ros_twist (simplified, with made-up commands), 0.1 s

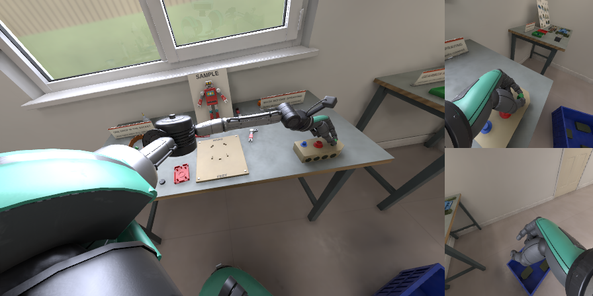R 526 -469 193, 69 4 -72, 5 -100 0, 16, tips 15 25 124, 15 69 126, 7 43 74, -10 40 66, -21 39 60. L 684 45 65, 6 -69 -72, -100 -9 0, 0, tips 15 -37 124, 16 -60 125, 7 -44 69, -10 -40 62, -21 -40 55. Base. Head 40 34. Camera 164 57 463, 49 53 -69, 63 -76 -14

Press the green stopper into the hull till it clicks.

right_twist: {linear: {x: 0.000, y: 0.000, z: 0.000}, angular: {x: 0.00, y: 0.00, z: 0.00}}
right_gripper: {position: 0.016}
right_thumb: {thumb_x: 0.000, thumb_y: 0.000, thumb_z: 0.000}
right_index: {index_x: 0.000, index_y: 0.000, index_z: 0.000}
right_middle: {middle_x: 0.000, middle_y: 0.000, middle_z: 0.000}
right_ring: {ring_x: 0.000, ring_y: 0.000, ring_z: 0.000}
right_little: {little_x: 0.000, little_y: 0.000, little_z: 0.000}
left_twist: {linear: {x: 0.021, y: -0.001, z: 0.004}, angular: {x: 0.00, y: 0.00, z: 0.00}}
left_gripper: {position: 0.001}
left_thumb: {thumb_x: 0.000, thumb_y: 0.000, thumb_z: 0.000}
left_index: {index_x: 0.000, index_y: 0.000, index_z: 0.000}
left_middle: {middle_x: 0.000, middle_y: -0.001, middle_z: -0.019}
left_ring: {ring_x: 0.000, ring_y: 0.000, ring_z: -0.017}
left_little: {little_x: -0.002, little_y: 0.000, little_z: -0.012}
cmd_vel: {linear: {x: 0.000, y: 0.000}, angular: {z: 0.00}}
head: {pan: 0.00, tilt: 0.00}
